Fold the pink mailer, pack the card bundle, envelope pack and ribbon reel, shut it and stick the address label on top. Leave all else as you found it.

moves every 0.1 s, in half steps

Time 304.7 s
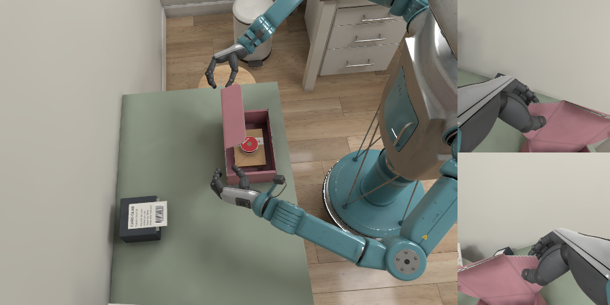C563 R488743432486538408401500515028t515526624i521569625m504569625e576706511 L493743357475537589596500527028t515474624i521431626m504432625e596735296

Rt500504500i500495500m500495500 Lt500494500i500506500m500505500
Ri500495500 Li500506500m500505500
Rt500504500i500495500m500495500 Lt500495500i500507500m500505500
Rt500503500i500495500m500495500 Lt500496500i500507500m500505500
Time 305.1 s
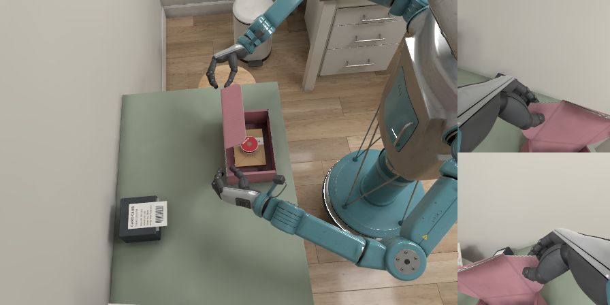C563 R488743432486538408401500516019t515529624i521563625m504564625e576706511 L493743357475537589596500527016t515469624i521438626m504437625e596735296

Rt500503500i500495500m500495500 Lt500496500i500507500m500505500
Rt500503500i500494500m500495500 Lt500496500i500507500m500505500
Rt500503500i500494500m500495500 Lt500496500i500507500m500505500
Rt500503500i500494500m500495500 Lt499495500i500506499m500505500
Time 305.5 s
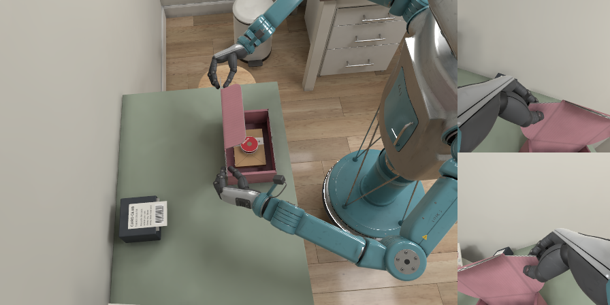C563 R488743432486538408401500516008t515533624i521556626m504557625e576706511 L493743357475537589596500527004t516464625i521446626m504444626e596735296

Rt500504500i500494500m500495500 Lt499495500m500506500
Rt500504500m500495500 Lt500498500i500503499m500503500
Rt500504500i500497499m500495500 Lt501490496i499509497m500502498
Rt500504500m500499500 Lt502481492i498515494m500505496
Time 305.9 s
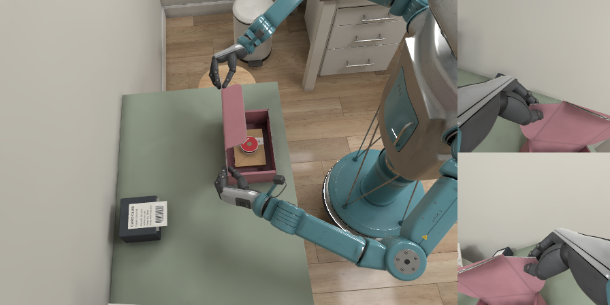C563 R488743432485538408401500516001t515536624i521551626m504553626e576706511 L493743357475537589596500527000t515462625i521449626m504446625e596735296

Rt501508497i499493497m501497498 Lt503474488i498519491m501507495
Rt502518493i498487495m501494496
Rt503525489i498482492m501491495 Li499519491m501508496
hold
Ri499483492m500491496
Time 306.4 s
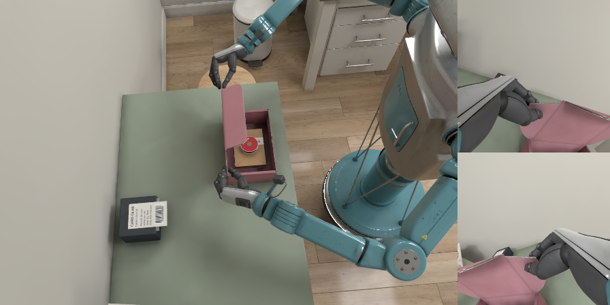C563 R488743432486537408401500515000t515538624i520550625m504552625e576706511 L493743357475537590596500526000t515461624i522449626m505447625e596735296

L500500500
hold
hold
R506504492499506499500 L503502500499490499500
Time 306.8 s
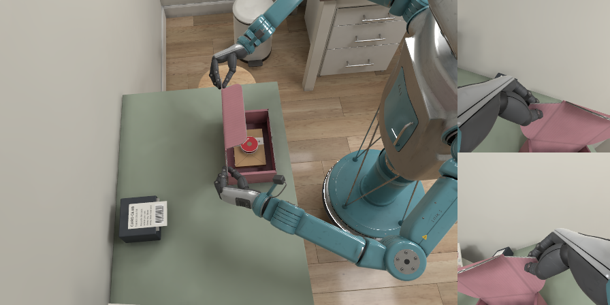C563 R488743432486538408401500516000t515538624i522549625m503552625e576706511 L493743357475537589596500527000t515461624i522450626m505447625e596735296

R507502493499516499500e521588522 L507502502499482499500
R510502499500520500500e524592516 L508502506500482500500
R507502499501524501500e521590502 L508504509500478500500
R509504497500532500500 L510504510500470500500
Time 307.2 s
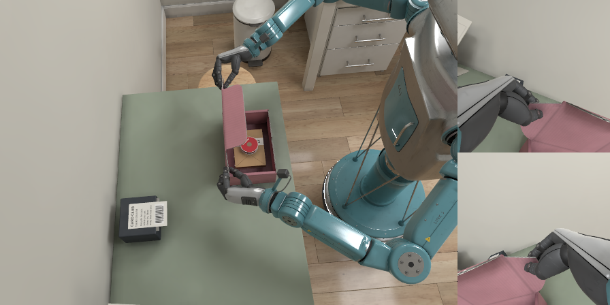C563 R489743431473538411404500529000t515538624i522549625m503552625e580724514 L494743357463538585592500540000t515460624i523450626m505446625e598736294

R510504499500536500500 L512504510500464500500
R511504498500538500500 L511504509500462500500
R511504495500538500500 L511504509500462500500
R513504493499538501500 L511504509500462500500
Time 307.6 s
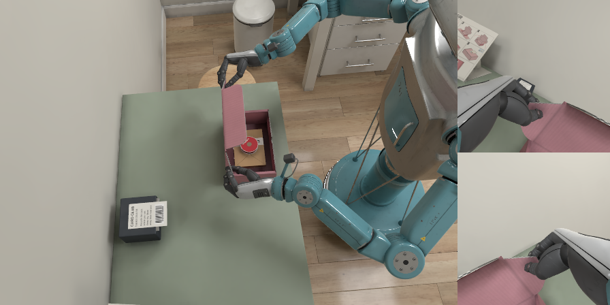C563 R491743432451538422415500553000t515538624i522549625m503552626e582737510 L496743358442538572578500563000t515460624i523450626m505446625e600748300

R514504492499538501500i497484493m502490494 L512504510500462500500t504476489
R516504491500538500500 L514504512500462500500
R517504486499536501500e485522454 L518506516501464501500
R522506482497532503500 L522506521503468503500
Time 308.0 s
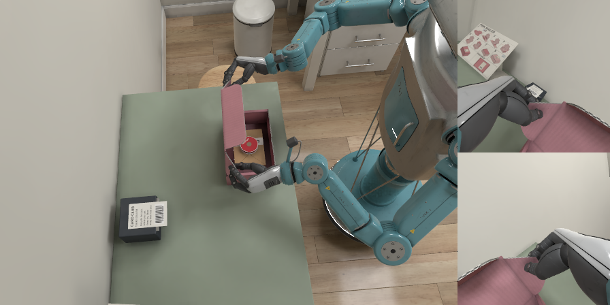C563 R494743431434537435430500572000t515538624i522549625m504552625e581743502 L498743359426537556561500579000t516460624i523449626m505446625e599756310

R525504477496526504500 L523506528503476506500e496526545
R524504470496520504500 L522504532503482506500
R522506465496514507500 L520504536503486506500
R520506462496512507500 L517506542503488506500
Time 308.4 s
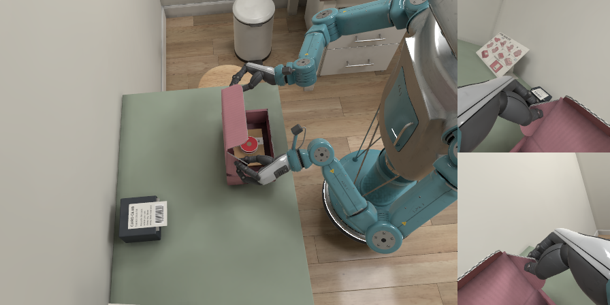C563 R499744426421532448445500584000t516538624i522550626m504551624e580748493 L502744364415532542545500590000t517460624i523448626m505448624e598762319

R521508464497510506500m500493496 L518510540503490506500m500506497
R522512468498508504500 L520514536504492504500
R526518473498504504500 L523518530503498503500
R529524478497498503500 L526524525503504503500
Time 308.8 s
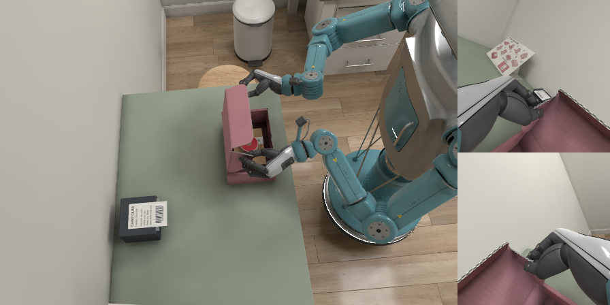C563 R502745423416528455453499588000t517538624i523552626m504551624e580752486 L506745368411528535537500593000t517460624i523446627m504447624e600766326

R529528484497494503500i496480491e523532498 L528528521503506503500i496523489m500507497e523514492
R529530487499494501500e530540497 L528532518501506501500
R526532487499494501500e530536497 L526536516
R524534488 L524538516501506499500
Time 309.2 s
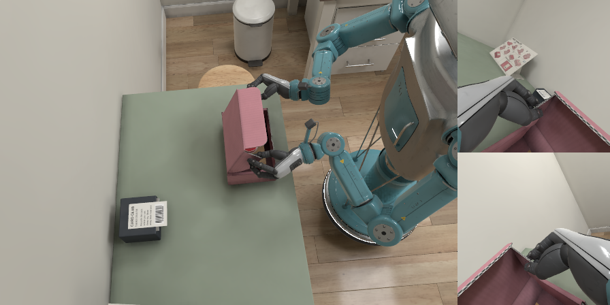C563 R508749423414524455454499589000t516538624i523553626m503552625e586759486 L512748369409524535536501593000t517459623i522445627m504445626e605769324

R522536488497492500500 L521540513503508500500t503478490m501509495
R520538489497492500500e534530501 L519542512503508500500
R517538489499492501500e538532500 L518544511503508500500
R516540491497492503500e535528503 L515544510503508500500
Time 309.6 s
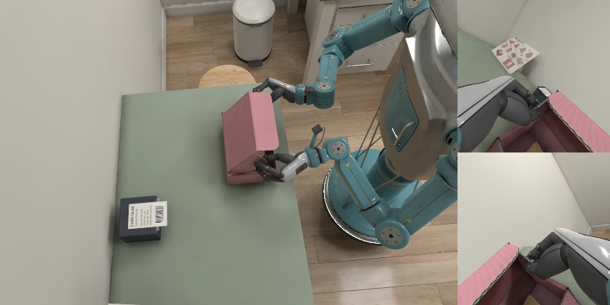C563 R514756423414520454453499588000t515538624i523553627m503553625e593764487 L517755369409519536537501593000t516460623i521445627m505445626e611771322

R512540492497492503500e535526503 L512544507503508500500
R510542493499492501500e540528498 L511546506503508500500
R507534493500494500500e531522495 L507538504
L503526506
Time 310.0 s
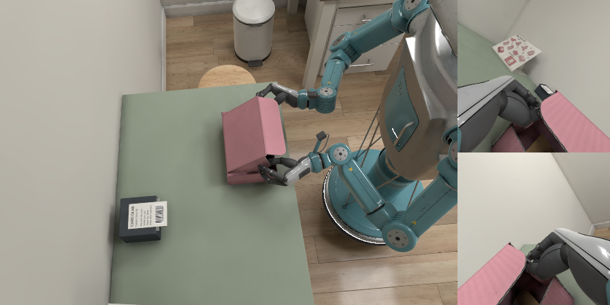C563 R516762424414516452451499587000t515538624i523553626m503553625e600770487 L520762369409516538538501592001t516461624i521445627m505445625e616773321

R497510491
Ri496479490
hold
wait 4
R499502493t502512496i498489496m501495498 Lt503481493i498522491m500508496
